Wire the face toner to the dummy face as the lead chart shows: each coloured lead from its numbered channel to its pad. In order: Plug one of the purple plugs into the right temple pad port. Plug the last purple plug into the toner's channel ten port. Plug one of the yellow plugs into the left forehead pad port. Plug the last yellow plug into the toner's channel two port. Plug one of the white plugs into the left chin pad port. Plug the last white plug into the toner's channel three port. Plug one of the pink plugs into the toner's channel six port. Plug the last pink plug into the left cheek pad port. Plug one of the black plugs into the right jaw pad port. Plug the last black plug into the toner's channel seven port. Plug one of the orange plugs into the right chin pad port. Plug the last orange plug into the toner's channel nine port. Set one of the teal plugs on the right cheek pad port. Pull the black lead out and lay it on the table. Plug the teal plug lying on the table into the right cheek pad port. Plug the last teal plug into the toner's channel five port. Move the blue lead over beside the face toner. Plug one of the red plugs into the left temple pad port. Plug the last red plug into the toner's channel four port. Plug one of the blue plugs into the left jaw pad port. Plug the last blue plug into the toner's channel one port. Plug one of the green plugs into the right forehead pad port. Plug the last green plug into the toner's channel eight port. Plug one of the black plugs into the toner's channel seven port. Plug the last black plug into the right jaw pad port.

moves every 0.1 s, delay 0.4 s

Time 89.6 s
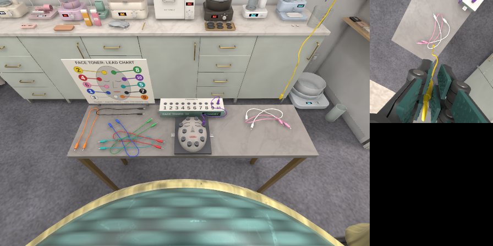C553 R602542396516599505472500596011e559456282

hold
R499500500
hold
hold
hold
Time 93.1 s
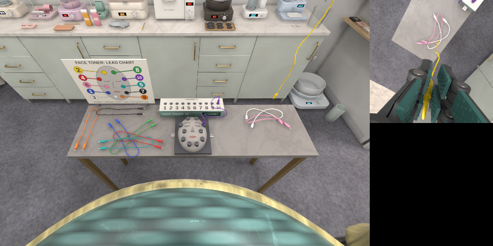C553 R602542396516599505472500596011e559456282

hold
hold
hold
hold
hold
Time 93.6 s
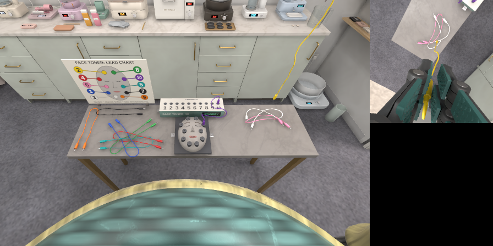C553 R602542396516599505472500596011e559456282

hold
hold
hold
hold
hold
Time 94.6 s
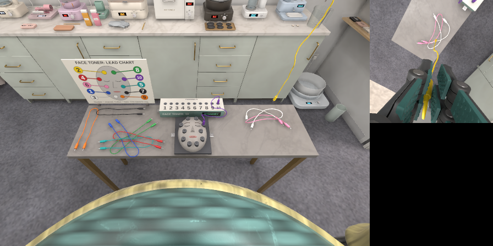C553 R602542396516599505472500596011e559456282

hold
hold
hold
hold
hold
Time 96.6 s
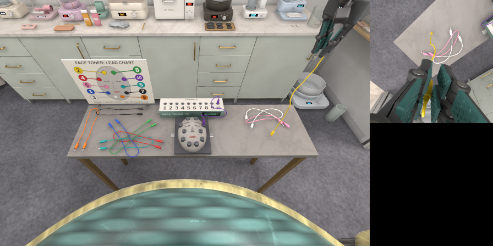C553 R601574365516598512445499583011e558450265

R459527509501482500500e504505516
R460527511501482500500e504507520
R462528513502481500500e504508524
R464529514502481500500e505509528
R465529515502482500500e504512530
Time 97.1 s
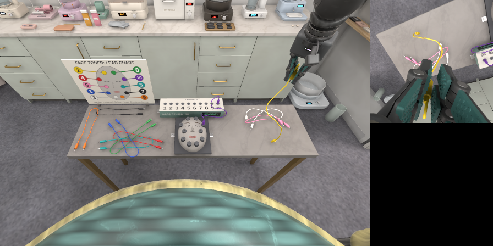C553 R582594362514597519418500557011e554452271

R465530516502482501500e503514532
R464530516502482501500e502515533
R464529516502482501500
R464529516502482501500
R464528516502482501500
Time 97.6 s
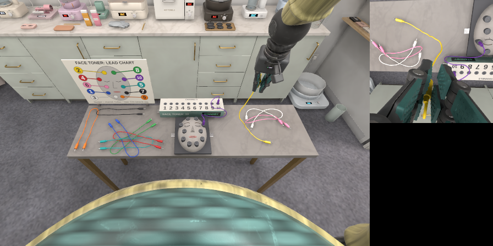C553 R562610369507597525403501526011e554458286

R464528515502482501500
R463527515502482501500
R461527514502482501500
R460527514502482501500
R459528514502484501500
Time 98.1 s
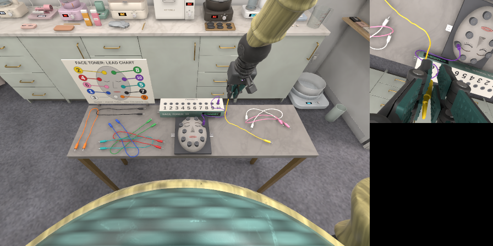C553 R542626378498596528400500492011e553468305

R459529515502486501500
R460531514501489501500
R463532512501493501500
R473533509501496501500
R485533505501498500500
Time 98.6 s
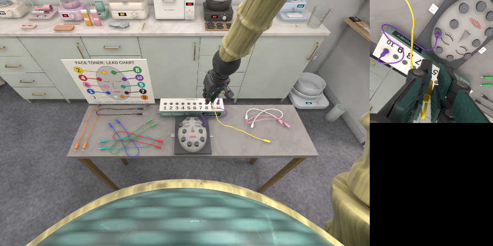C553 R523640385488595529407500463011e549478318

R494529503
R499521502
R500511500
R500503499
hold
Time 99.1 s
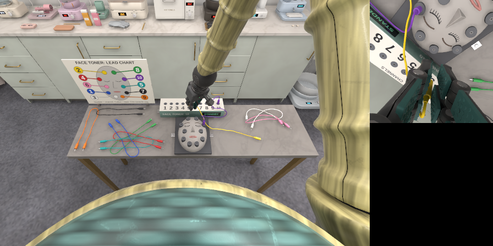C553 R507660390484595528413500451011e535495333

hold
hold
hold
R501500500
R502500500
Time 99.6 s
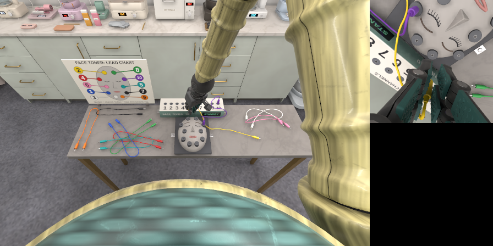C553 R507664390484595529413500451011e533498335

hold
hold
hold
R499504500
R498511501
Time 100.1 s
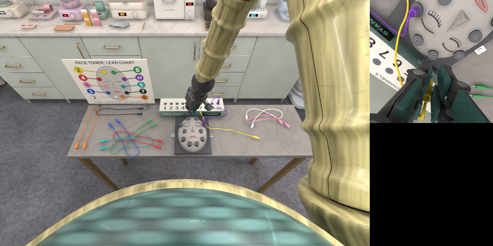C553 R507664391484595529413500451011e534498335

R498522501
R499530501
R500527500
R499518499
R499511500
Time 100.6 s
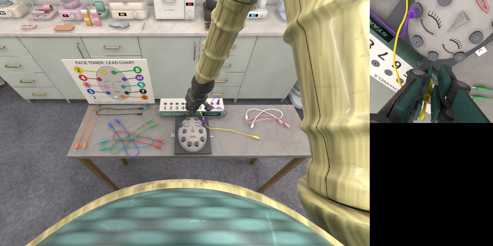C553 R507667391484595528413500451011e532502338

R500509499
R500509500
R500508500
R499505499
hold
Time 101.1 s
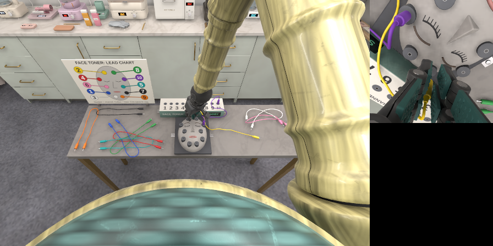C553 R506678391484595528413500451011e528509342

hold
R500506499
R500510499
R500511499
R500512498
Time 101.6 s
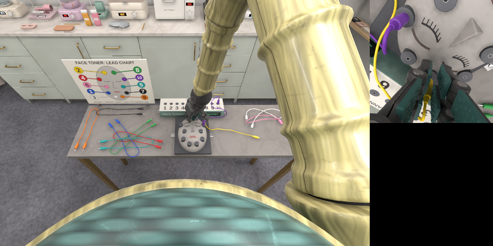C553 R506681391484594529413501451011e526512343

R500511499
hold
R499502500
R499499500
R499498500
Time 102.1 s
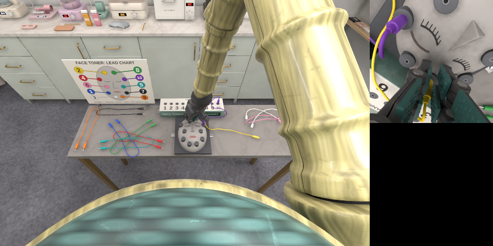C553 R507683391484594530413500451011e526514344

hold
hold
R500501500
R500502500
R500503500
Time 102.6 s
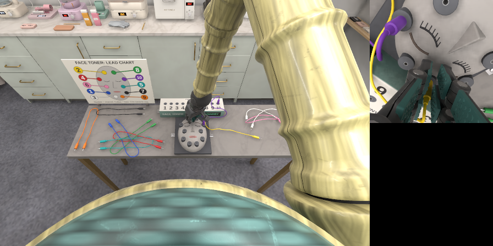C553 R507684391485595528413500451011e526513344

R499503500500500500510
R499503500500500500509
hold
hold
R500499499
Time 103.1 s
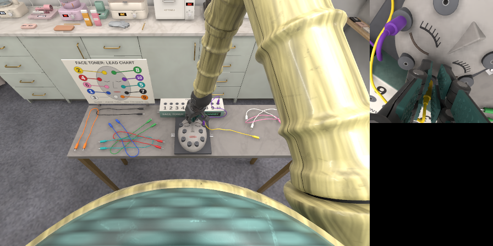C553 R507684391484594529413500451011e526514344

R502487497
R504472495499500500540
R509459493498499499540
R514455493496497498540
R520457495491495495530
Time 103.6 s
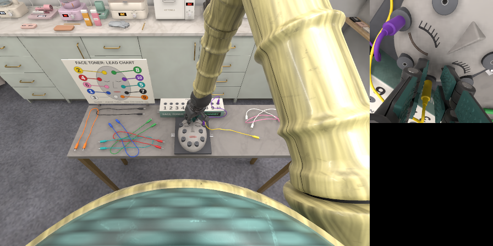C553 R507684391484594529413500451020e526514344

R525463497488494492500
R528470498486493491500e551486492
R527476498486493491500e545495496
R529481498486493490500e532499499
R529485497486493489500e520501501
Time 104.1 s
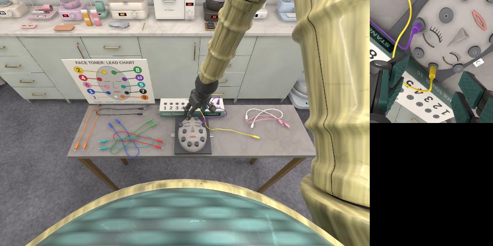C553 R514662387488597519415500447076e545495334

R529488497486493489500e511504503
R529491498487493489500e503506504
R530494498487493488500e497507506
R530497497488493487500e492509508
R530500497488492487500e488511509
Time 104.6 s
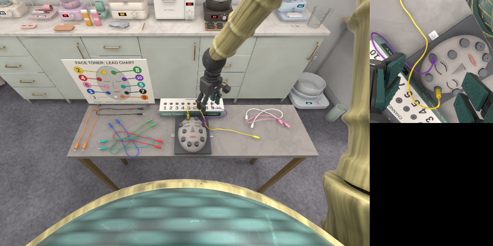C553 R528651386503600496422500437076e560493332

R529502498488492487500
R527504498489493486500
R527506498490493486500
R527508497489492486500
R527510497490493486500
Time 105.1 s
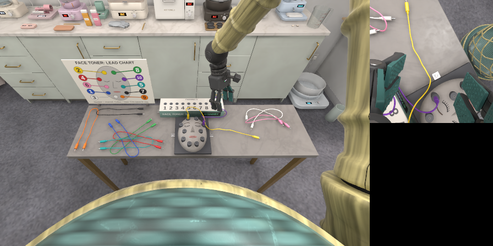C553 R546648384528592474432500426076e558498336

R526512498491493485500
R525514498491492485500
R523516497491492485500e474530515
R522518497491492485500e474533515
R522520497492492484500e472537514
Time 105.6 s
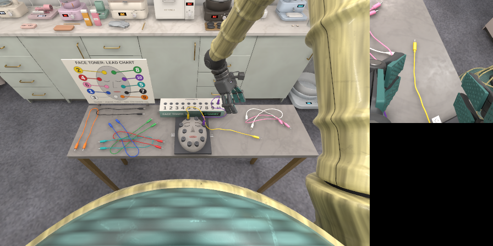C553 R560652382553576463442500418076e546508343

R520523497493492484500
R521528497493493485500
R522534496494493486500
R520537496496494489500e492548514
R516535496498496493500e513540514
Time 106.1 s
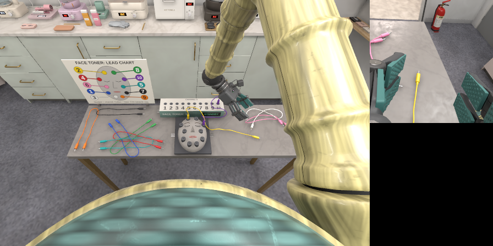C553 R572660381574554461453500412076e535522350

R513528496499498497500e516528510
R510520496
R505510498
hold
R500500499
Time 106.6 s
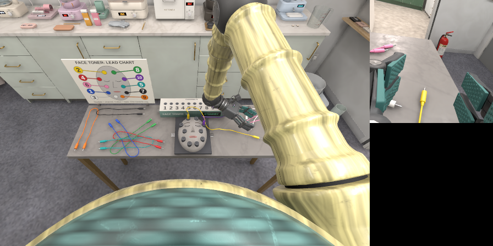C553 R582677379587533464462500408076e531546357

hold
R503503498500500500468
R512517492
R522530486500499500460
R518527488500499500475
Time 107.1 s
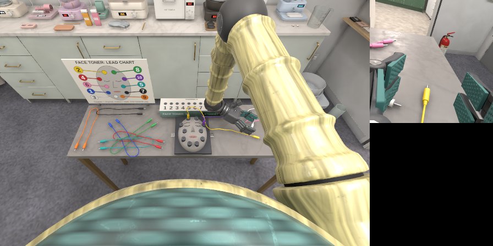C553 R585683378588533465463500407076e532551359

R508515494
R501509498e505508502
R500508499
R500507500
R500504500
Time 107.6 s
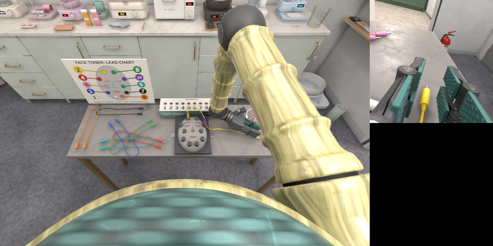C553 R592692373588532465463500407026e534558360

R500500499
R500499499500500500485
hold
hold
R499500500
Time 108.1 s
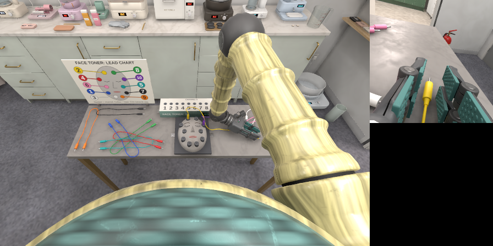C553 R592697373588532465463500407026e535562361

R499501500
R499503500
R500506500
R500505500
R500504500500500501494
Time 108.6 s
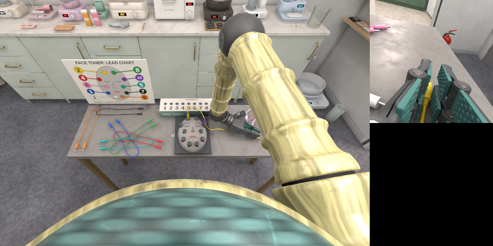C553 R592697373588532465463500407012e535562361

R500504500500500501494
R500504500500500501494
hold
hold
hold
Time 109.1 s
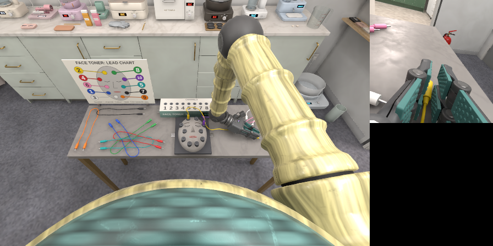C553 R592697373588532465463500407012e535564361

R497491501
R494476502
R490460504501498502500
R487452503501497504500e496447489
R484449505502494506500e499440485
R483452507503492509500
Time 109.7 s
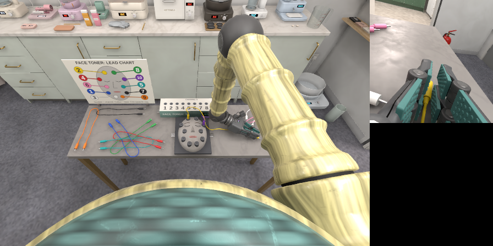C553 R591695373588533466464500407011e534558360

R481457509503490511500
R480462509502489513500
R479467509502488514500
R479471509502488514500e514452476
R478473510501488514500e519458477
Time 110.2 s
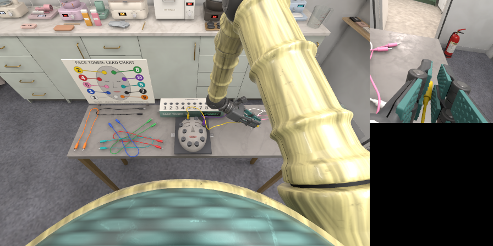C553 R583669376587545477475500403011e532526351

R477475511500488514500e522462478
R475477512499488514500e525467480
R474479514499487514500e528471482
R474482514499488514500e531477484
R473484515498488514500
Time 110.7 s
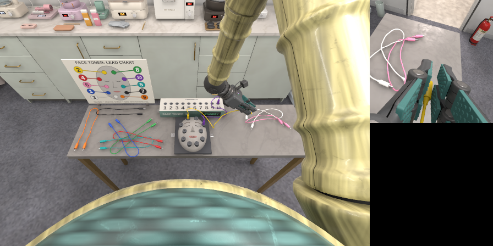C553 R571652382575566498498500400011e539501338

R471486515497487514500
R470487516496487514500
R469489517495488514500
R468491518495488514500e543506501
R468494518495488514500
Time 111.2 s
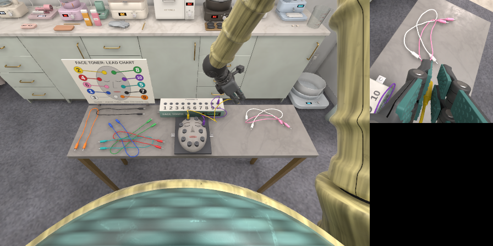C553 R557642390554583512522500402011e555489330

R469496518494488514500
R467498518493488513500
R465499518493488513500
R465501518492487512500
R465503518491487512500e523539520
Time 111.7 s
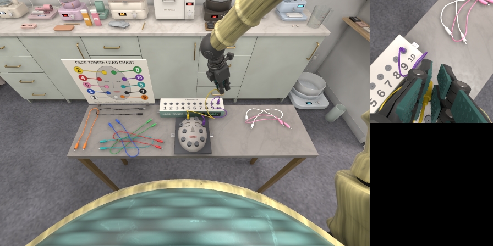C553 R541637398531594514542500409011e571491329

R465506518491488512500e518543522
R465508518490488511500e509544524
R463509518490488511500
R462512518490488510500
R460516518489488509500
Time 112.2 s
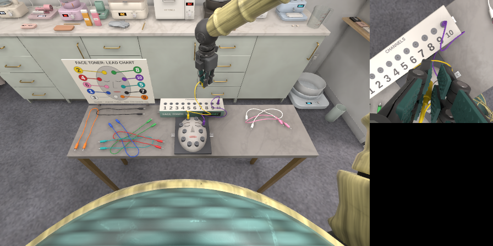C553 R522636408507600505562500422011e586506337

R458520519489488509500
R458525519491490507500
R460530517493493505500
R467533512496496503500e468544515
R477533508499498502500
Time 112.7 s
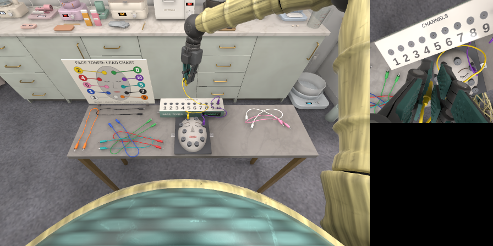C553 R500642420488598483580499440011e580536353

R489529504500499501500
R496523500
R500513499
hold
hold
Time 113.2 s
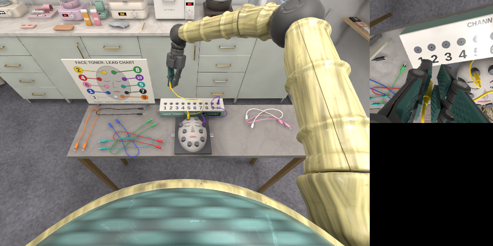C553 R483658427483595472586500449011e565557360

R500500500
R500501500
R502505500
R502511500
R502523500
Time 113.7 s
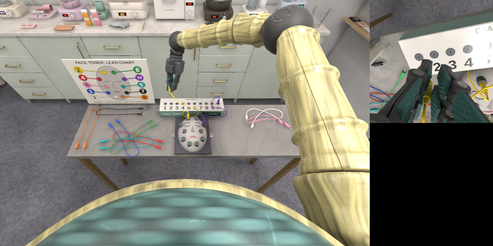C553 R483662427483595472586500449011e564558361

R500533500
R499530499
R499519499
R500512499
R500509499
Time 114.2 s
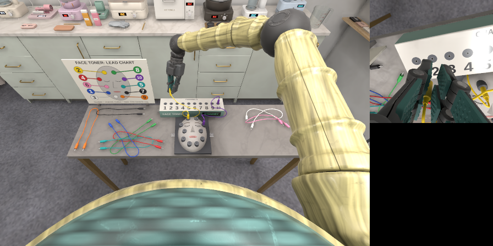C553 R484670428483595472586500449011e563564362

R499508500
R499508500
R500506500
hold
hold
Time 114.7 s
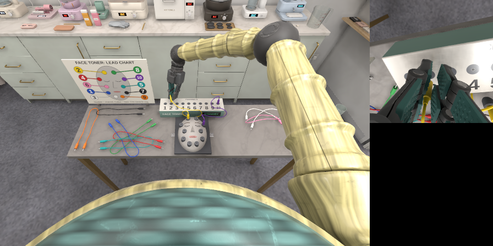C553 R484679427483595472586500449011e561569362

R501506499
R501509499
R501510499
R501511499
hold
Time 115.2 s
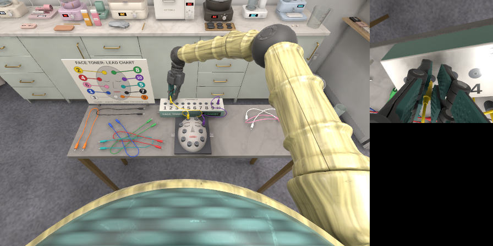C553 R483681428483594472586500449011e561570362

hold
R500502499
R500499499
R501499500
R501499500
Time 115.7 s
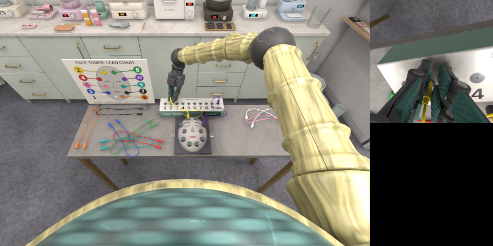C553 R484683428483594472586501449011e560572363

hold
hold
R501501500
R501503500
Re502505500
R501504500500500500510
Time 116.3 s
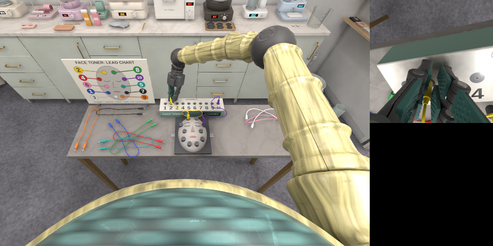C553 R484683427483595472586500449011e560571362

R502504500500500500509
R500503499
hold
R499500500
R501487502
R504472505500500500524
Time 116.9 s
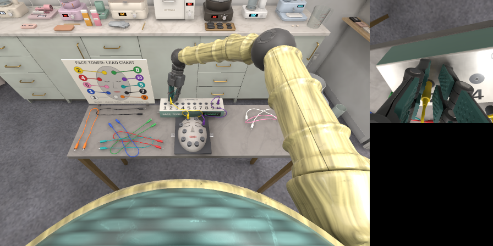C553 R484683428483594472586501449019e561573362

R512459504500502499500
R520457500499505498500
R529464497497510496500
R535475494494514495500
R534485493493515494500e522486495
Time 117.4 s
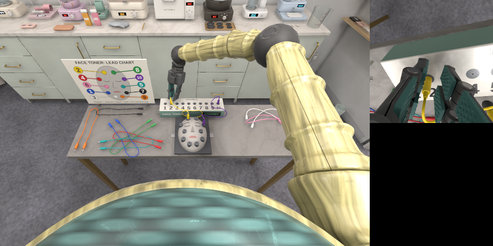C553 R485678428483595472586500449022e562568362

R531491494493516493500e519491495
R528495493492516493500
R527496493492516493500
R526497493493516493500
R525499494493515493500
